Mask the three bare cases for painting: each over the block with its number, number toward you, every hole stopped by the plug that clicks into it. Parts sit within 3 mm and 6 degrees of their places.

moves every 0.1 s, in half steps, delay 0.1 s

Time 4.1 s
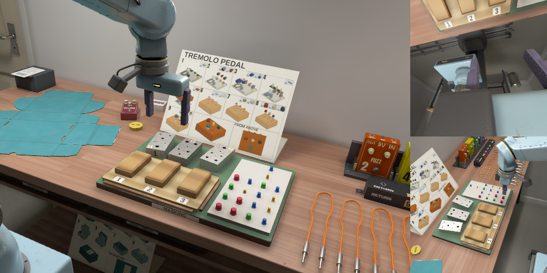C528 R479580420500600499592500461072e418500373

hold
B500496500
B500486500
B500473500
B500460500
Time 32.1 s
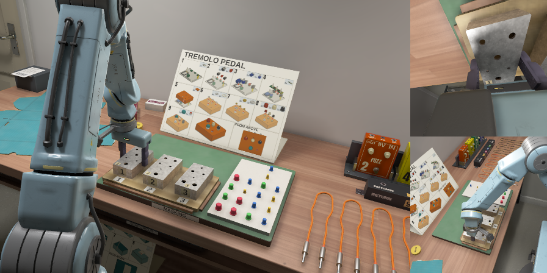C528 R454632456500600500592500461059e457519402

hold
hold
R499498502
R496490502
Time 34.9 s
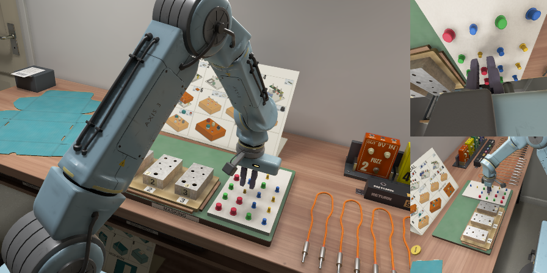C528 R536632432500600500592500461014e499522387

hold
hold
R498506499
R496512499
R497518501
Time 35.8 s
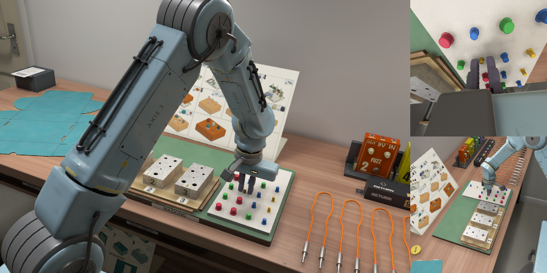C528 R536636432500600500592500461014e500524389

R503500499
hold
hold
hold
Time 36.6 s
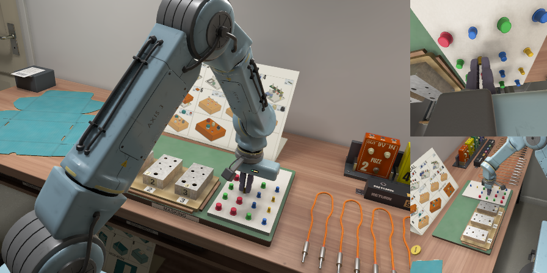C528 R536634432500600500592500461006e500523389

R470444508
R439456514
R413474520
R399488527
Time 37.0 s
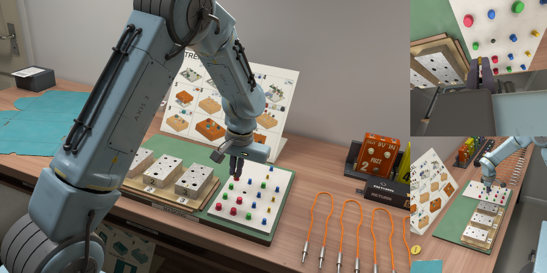C528 R526624434500600500592500461006e492517385

R396498528
R395502525
R397500526
R395500525
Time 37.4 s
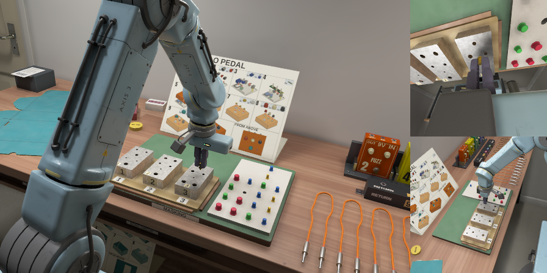C528 R504623440500600500592500461006e481514387

R395500525
R397500526
R399500527
R400500526
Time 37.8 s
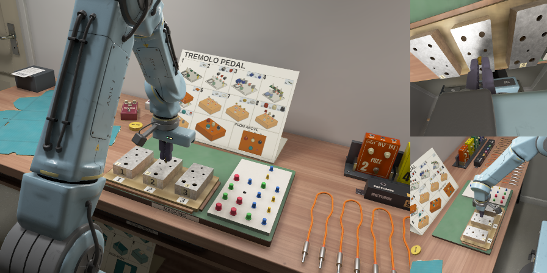C528 R480623446500600500592500461006e470512390

R404500524
R415502522
R429502519
R450502512
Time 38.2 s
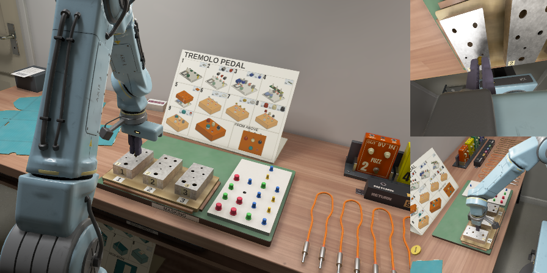C528 R460623451500600500592500461006e460513393

R470504508
R488504504
hold
hold
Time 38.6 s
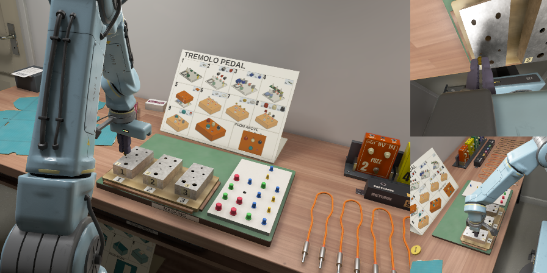C528 R455624452500600500592500461006e457514395

hold
R500500500
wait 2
R502502501
R503504502
R503506502
R502508501
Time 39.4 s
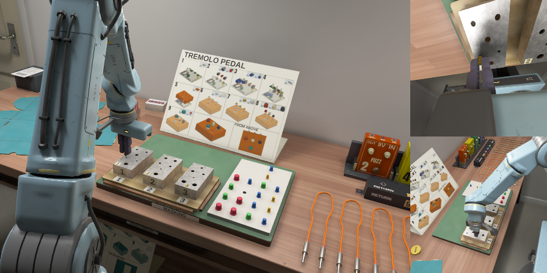C528 R455625452500600500592500461006e457514395

R500510500
R500512500
hold
hold
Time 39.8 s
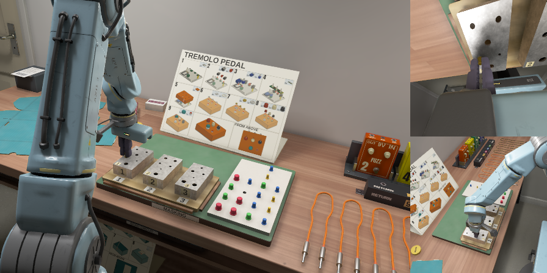C528 R455627452500600500592500461006e457515397

hold
R500516500
R500530500
R499530502
R500526500
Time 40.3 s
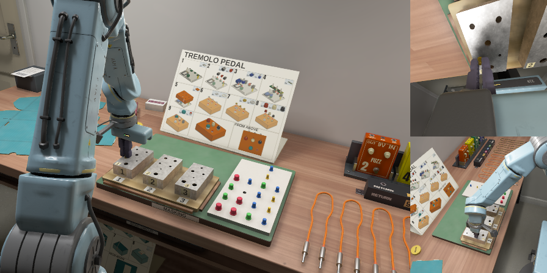C528 R455627452500600501592500461006e457515397

R500512500
R500502500
R500500500
hold
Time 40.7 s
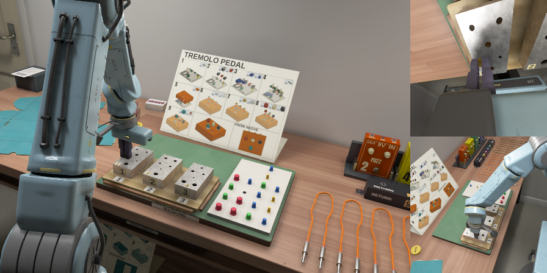C528 R455628452500600500592500461006e457516397

hold
R500500500500500500510
R500500500500500500508
hold
R500500500
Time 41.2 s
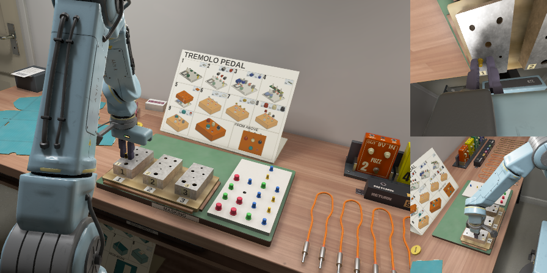C528 R455628452500600500592500461016e457516397

R499490502
R497474501
R511466498
R539470496
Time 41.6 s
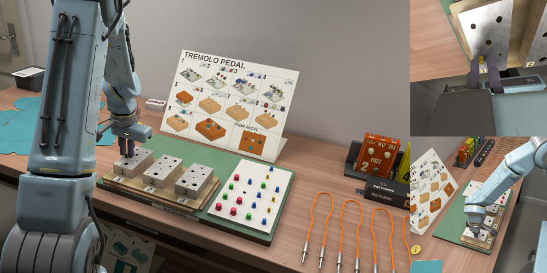C528 R455625453500600500592500461014e457514396

R571480493
R590490489
R600496489
R600500489
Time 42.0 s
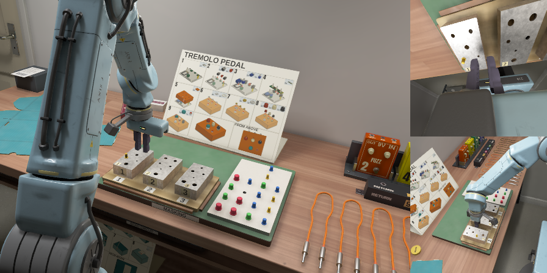C528 R468621451500600500592500461014e463512392

R600500489
R600500489
R601500487
R600500489
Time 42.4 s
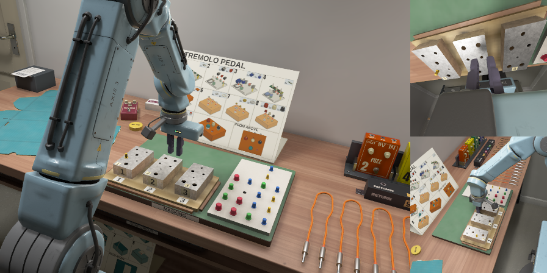C528 R491620448500600500592500461014e473513391

R600500489
R600500489
R601504487
R600512489
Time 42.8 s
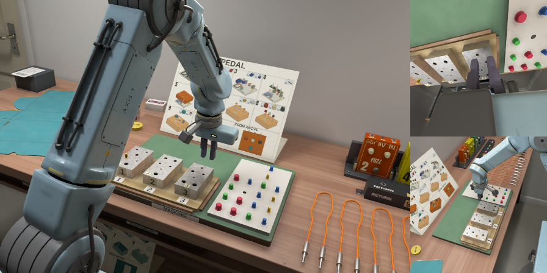C528 R513620446500600500592500461014e483516390

R593524489
R586538491
R568542493
R548538494e543528505
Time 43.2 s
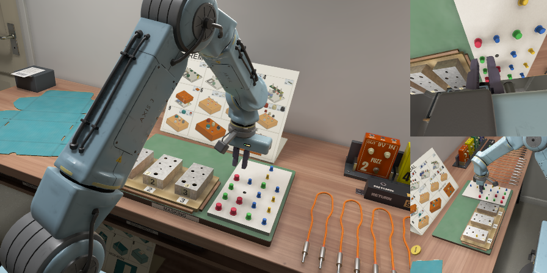C528 R534626443500600500592500461014e495523392

R527522497
R511508498
hold
hold
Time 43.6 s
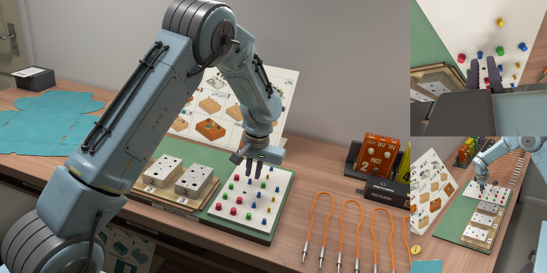C528 R541631442500600500592500461014e502527393

hold
hold
R497506501
R494512501
R494520501
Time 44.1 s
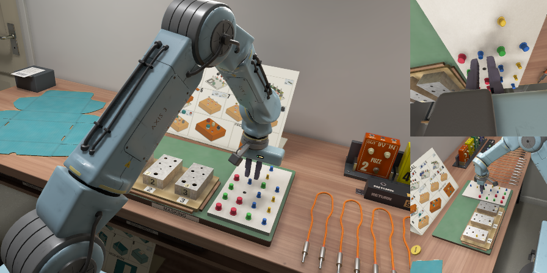C528 R540632442500600500592500461014e502527393

R498524499
R503518499
R503508499500500500486
hold
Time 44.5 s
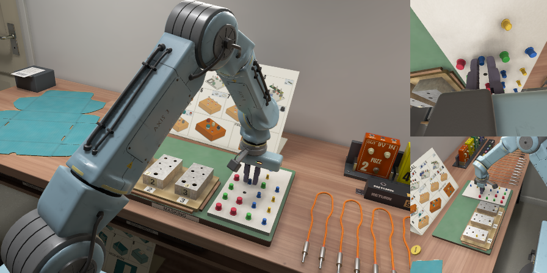C528 R540636442500600500592500461014e503529394

R503502499
hold
hold
hold
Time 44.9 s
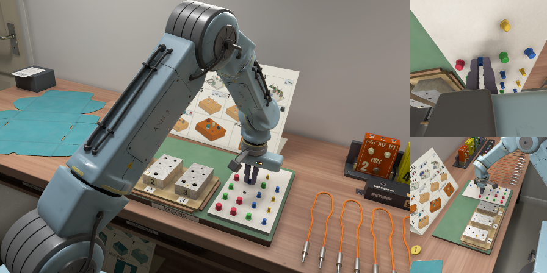C528 R540636442500600500592500461008e503529395

R500486500
R494470501
R474458506
R452456513
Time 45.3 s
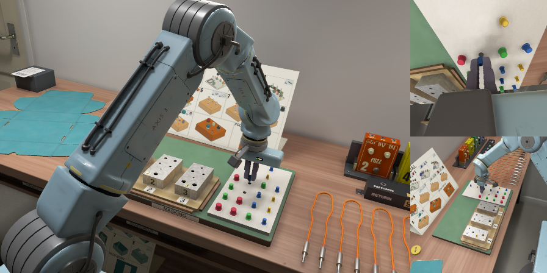C528 R539632442500600500592500461007e502528393

R428462521
R413470525
R404482526
R401492527
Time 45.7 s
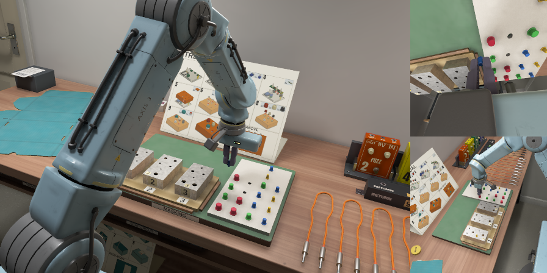C528 R523624447500600500592500461007e492521393

R400498528
R399500527
R400500526
R401500527
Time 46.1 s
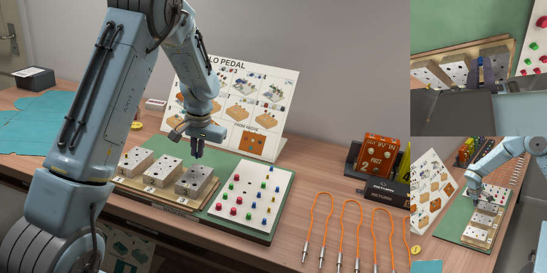C528 R501624453500600500592500461007e480518395

R403500528
R403500528
R404500526
R405500525
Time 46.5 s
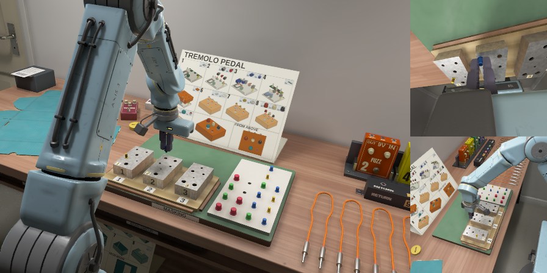C528 R479624459500600500592500461007e470518398

R419502522
R436502519
R455502513
R471504507
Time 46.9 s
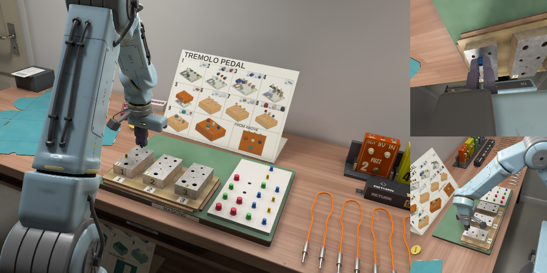C528 R463624464500600500592500461007e461519401

R488504504
R496502502
hold
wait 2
R503504499
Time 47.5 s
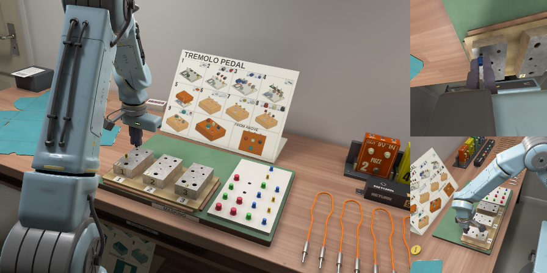C528 R460624464500600500592500461007e459519402

R503510499
R500514500
R500514500
R500522500
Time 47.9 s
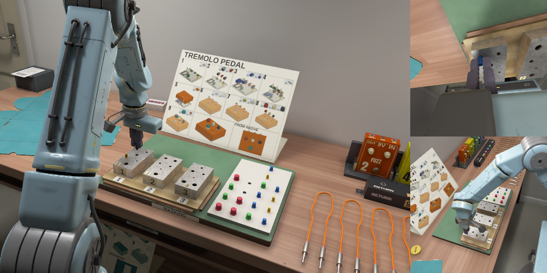C528 R460626464500600500592500461007e460520403

R500528500
R500526500
R500524500499500502500
R500512500
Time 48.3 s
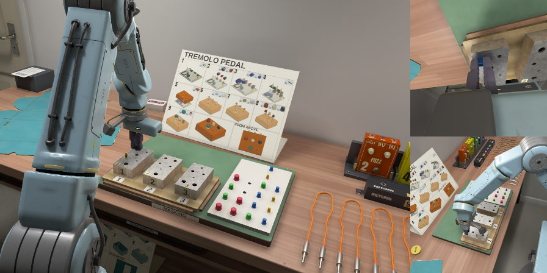C528 R460628464501600501592500461008e459521404

R500502500
R500500500
hold
hold
R500500500500500500510
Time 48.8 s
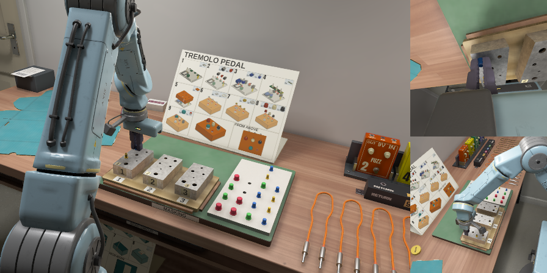C528 R460628464500600500592500461007e460521404

R500500500500500500507
hold
hold
R500490500
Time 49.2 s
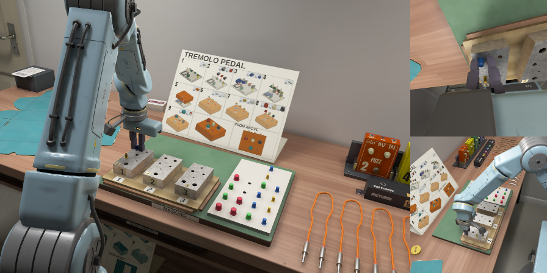C528 R460628464500600500592500461015e460521404

R497474501
R508464491
R528468473
R552480456500500500506
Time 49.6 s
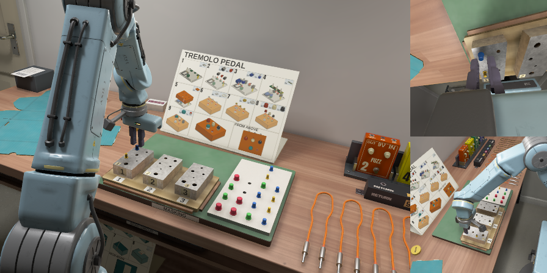C528 R461623464500600500592500461015e460518401

R569490443
R576498436
R578500432
R578500432
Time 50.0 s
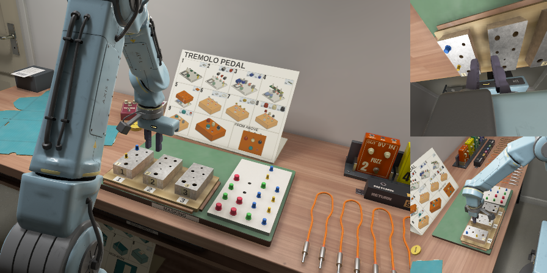C528 R475621452500600501592500461021e466513392

R577500434
R577502434
R578502432
R577504434
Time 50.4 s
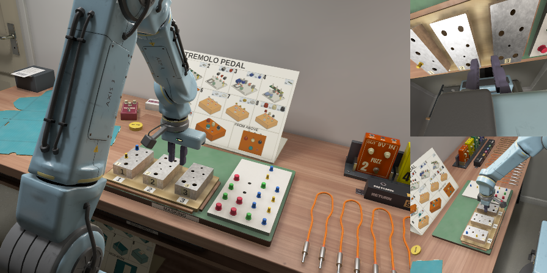C528 R492621437500600501592501461021e473510383

R577510434
R572524438
R566538443
R556544454
